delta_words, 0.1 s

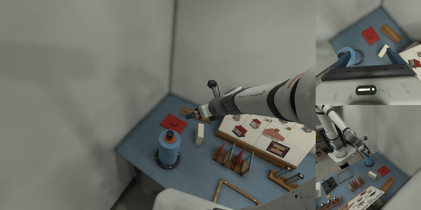R 185 476 423, -24 82 52, 91 0 42, 110. Base. Camera 829, 0 71 70, 100 0 0

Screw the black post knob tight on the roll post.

R right 2 up 2 away 1 tipaway 0 B500500500
